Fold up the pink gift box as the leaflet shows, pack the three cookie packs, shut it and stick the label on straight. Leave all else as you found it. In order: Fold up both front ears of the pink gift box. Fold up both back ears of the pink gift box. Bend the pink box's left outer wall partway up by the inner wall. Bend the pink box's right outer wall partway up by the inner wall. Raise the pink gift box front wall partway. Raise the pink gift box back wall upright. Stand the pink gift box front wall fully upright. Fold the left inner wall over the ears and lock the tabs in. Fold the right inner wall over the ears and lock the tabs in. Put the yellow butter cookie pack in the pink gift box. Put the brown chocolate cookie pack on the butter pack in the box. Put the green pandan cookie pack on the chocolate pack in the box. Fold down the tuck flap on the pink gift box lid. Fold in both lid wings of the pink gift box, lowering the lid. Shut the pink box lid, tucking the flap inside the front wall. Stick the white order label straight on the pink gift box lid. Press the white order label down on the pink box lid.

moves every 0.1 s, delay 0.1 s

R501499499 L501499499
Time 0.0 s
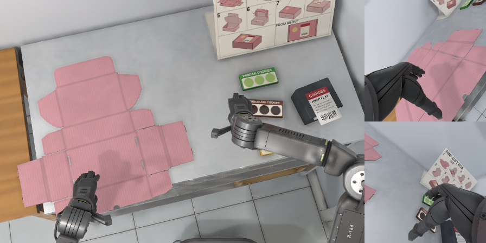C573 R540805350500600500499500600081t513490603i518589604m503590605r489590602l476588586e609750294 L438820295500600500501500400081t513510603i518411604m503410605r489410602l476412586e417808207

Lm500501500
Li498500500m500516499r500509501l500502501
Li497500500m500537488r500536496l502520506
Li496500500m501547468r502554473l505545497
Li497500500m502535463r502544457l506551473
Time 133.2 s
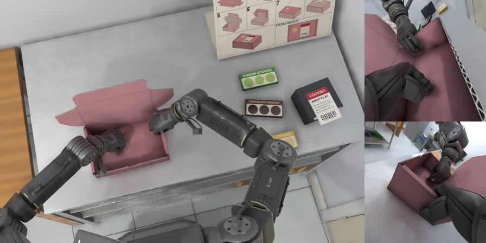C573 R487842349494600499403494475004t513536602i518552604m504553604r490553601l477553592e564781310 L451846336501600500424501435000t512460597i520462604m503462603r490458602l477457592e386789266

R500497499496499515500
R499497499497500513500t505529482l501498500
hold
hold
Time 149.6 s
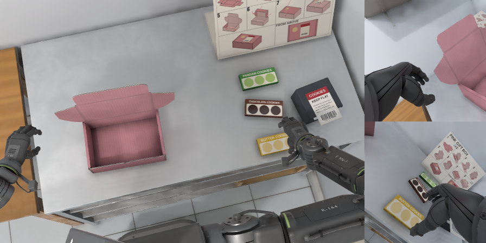C573 R583824337501600500475500597074t512496604i517582605m504582605r489583602l476583588e607721275 L400796328522589541498542409032t512483605i518439605m503438605r490438602l477436592e359753222

R499501499i500501500m500501500r500501500
R499513500
R497527502501501500500
R496538504501502500500
R496540504
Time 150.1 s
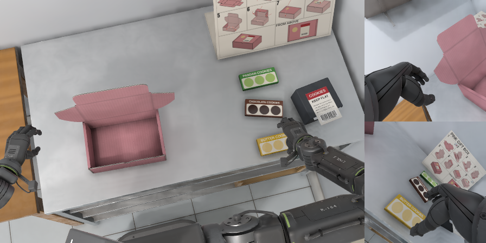C573 R583828338500600500476500597075t512496604i517583605m504583605r489583602l476583588e607724276 L400796328522589541498542409032t512483605i518439605m503438605r490438602l477436592e359753222

R497534502500502500500
R499526500500501500500
R499520499
R500517498
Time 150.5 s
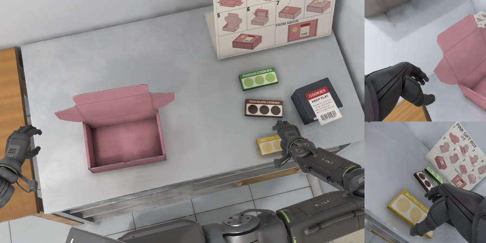C573 R581840339500600500478500598075t512496604i517583605m504583605r489583602l476583588e605735279 L400796329522589541498542409032t512483605i518439605m503438605r490438602l477436592e359753222

R500512499
hold
hold
hold
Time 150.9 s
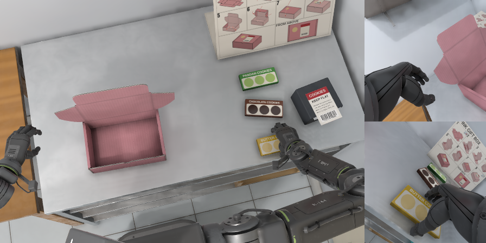C573 R581845339500600500478500598075t512496604i517583605m504583605r489583602l476583588e604739280 L400796328522589541498542409032t512483605i518439605m503438605r490438602l477436592e359753222

hold
hold
hold
R501499499
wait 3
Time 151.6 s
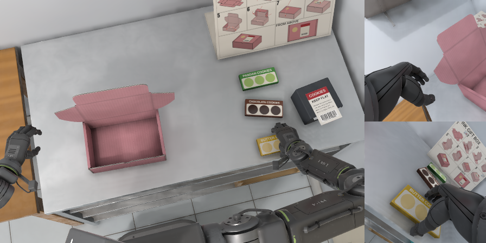C573 R582845339500600500478500598075t512496604i517583605m504583605r489583602l476583588e604739280 L400796328522589541498542409032t512483605i518439605m503438605r490438602l477436592e359753222

Rt500506500i500494500m500495500r500496500l501496502
hold
Rt500506500i500495500m500495500r500496500l500496502
Rt500506500i500495500m500495500r500496500l500496502
Rt500506500i500495500m500495500r500496500l500496502
